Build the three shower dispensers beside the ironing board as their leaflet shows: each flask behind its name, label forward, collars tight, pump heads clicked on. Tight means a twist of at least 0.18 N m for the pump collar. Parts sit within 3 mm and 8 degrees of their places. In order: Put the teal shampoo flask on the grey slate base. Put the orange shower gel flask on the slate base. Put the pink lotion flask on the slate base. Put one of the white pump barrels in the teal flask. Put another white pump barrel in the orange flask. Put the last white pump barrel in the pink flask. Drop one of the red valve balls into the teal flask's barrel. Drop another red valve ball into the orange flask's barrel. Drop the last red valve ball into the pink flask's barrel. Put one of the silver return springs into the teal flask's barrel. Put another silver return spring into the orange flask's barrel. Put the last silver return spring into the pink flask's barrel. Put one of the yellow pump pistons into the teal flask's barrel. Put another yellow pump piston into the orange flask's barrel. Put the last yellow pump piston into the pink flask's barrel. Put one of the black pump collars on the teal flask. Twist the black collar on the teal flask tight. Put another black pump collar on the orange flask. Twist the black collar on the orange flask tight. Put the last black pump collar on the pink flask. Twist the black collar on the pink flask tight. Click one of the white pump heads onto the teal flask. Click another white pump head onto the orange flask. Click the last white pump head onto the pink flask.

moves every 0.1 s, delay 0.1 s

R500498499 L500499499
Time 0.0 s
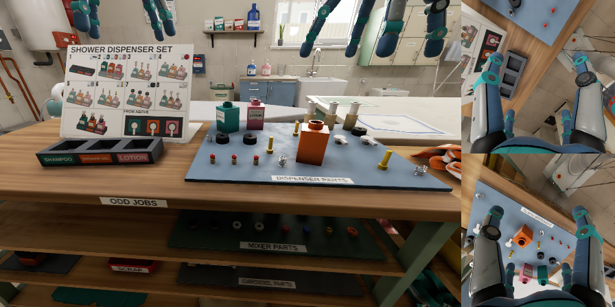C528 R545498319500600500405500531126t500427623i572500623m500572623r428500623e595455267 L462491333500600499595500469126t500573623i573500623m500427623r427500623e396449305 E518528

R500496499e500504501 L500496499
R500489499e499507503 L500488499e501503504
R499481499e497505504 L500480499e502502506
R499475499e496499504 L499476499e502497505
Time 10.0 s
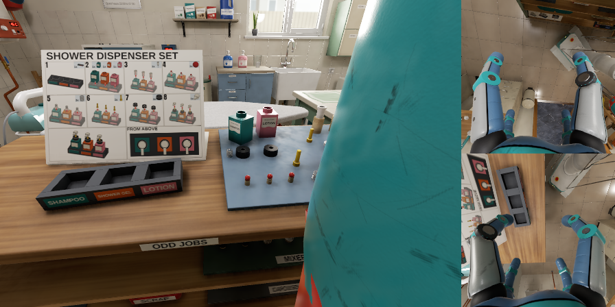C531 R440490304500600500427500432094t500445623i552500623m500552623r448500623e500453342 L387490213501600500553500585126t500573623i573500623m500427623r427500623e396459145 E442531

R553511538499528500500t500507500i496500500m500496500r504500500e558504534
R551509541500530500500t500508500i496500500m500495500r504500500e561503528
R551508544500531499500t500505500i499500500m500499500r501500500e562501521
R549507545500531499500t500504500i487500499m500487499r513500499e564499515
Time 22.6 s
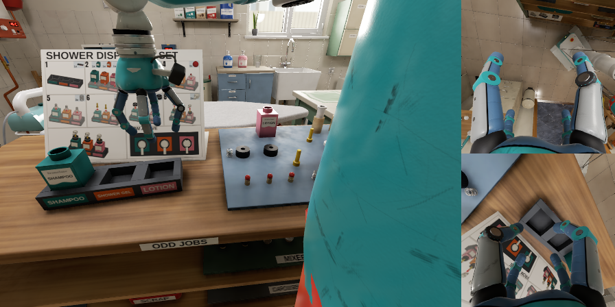C531 R470537334499600500402499478065t500461623i539500623m500539623r461500623e537471359 L387490213501600500553500585126t500573623i573500623m500427623r427500623e396459145 E442531

R561502513
R561502513
R558502512
R553503511
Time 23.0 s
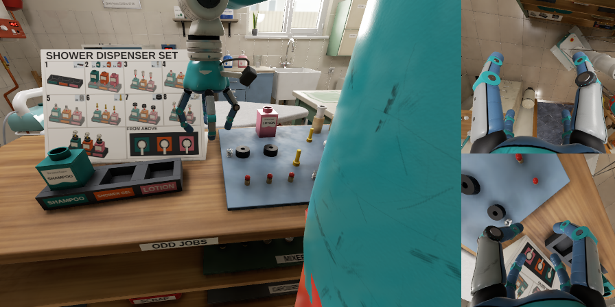C531 R498539340499600500402499478065t500461623i539500623m500539623r461500623e563463357 L387490213501600500553500585126t500573623i573500623m500427623r427500623e396459145 E442531

R539508508
R524512505
R510508503
R503502501
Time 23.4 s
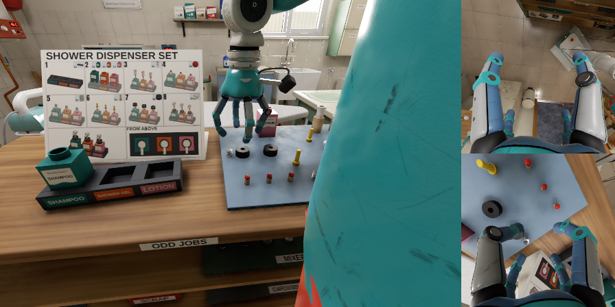C531 R507543342499600500402499478065t500461623i539500623m500539623r461500623e573459353 L387490214501600500553500585126t500573623i573500623m500427623r427500623e396459146 E442531

hold
hold
R500499500501500500500
B493500501
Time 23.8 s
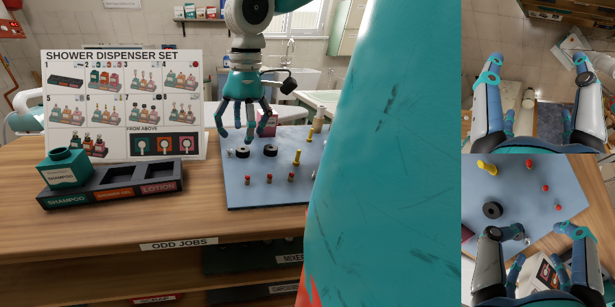C531 R507543343500600500402500478065t500461623i539500623m500539623r461500623e573459353 L387490213501600500553500585126t500573623i573500623m500427623r427500623e396459146 E442531

B482500501
R504497498500500500500 B471500502
B460500504
B450499506
